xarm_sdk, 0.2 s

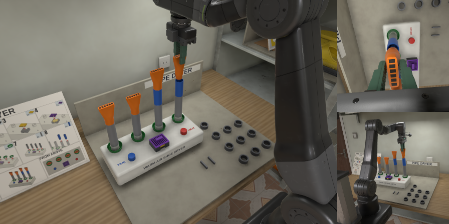R 642 -39 374, 0 0 -100, -100 0 0, 22. Base. Camera 44 415 743, 64 -43 -63, -56 -83 0
arm.set_servo_cartesian([642.2, -39.2, 374.3, -179.9, 0.1, -90.1])
arm.set_gripper_position(173)
base.move(0.0, 0.0, 0.0)

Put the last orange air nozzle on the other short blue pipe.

arm.set_servo_cartesian([642.6, -41.4, 369.6, -180.2, 0.4, -90.1])
arm.set_gripper_position(127)
